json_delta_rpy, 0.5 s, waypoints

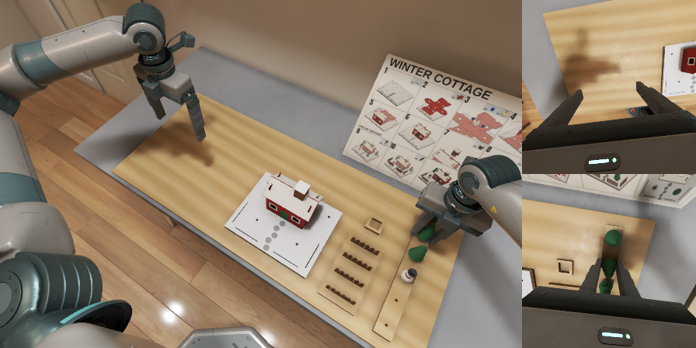R 680 -131 41, 0 0 -100, 15 -99 0, 35. L 458 487 177, 0 0 -100, 15 -99 0, 128. Base. Camera 212 -34 759, 39 38 -84, 67 -74 -2

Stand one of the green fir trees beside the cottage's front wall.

{"right": {"position": {"x": -45.7, "y": 44.0, "z": 56.7}, "rotation": {"roll": 0.1, "pitch": -0.4, "yaw": 0.2}, "grip": 0.25}, "left": {"position": {"x": -0.7, "y": -0.3, "z": 0.5}, "rotation": {"roll": 0.0, "pitch": 0.4, "yaw": 0.3}}, "base": {"forward": -0.1, "left": -0.2, "turn_left": 0.0}}
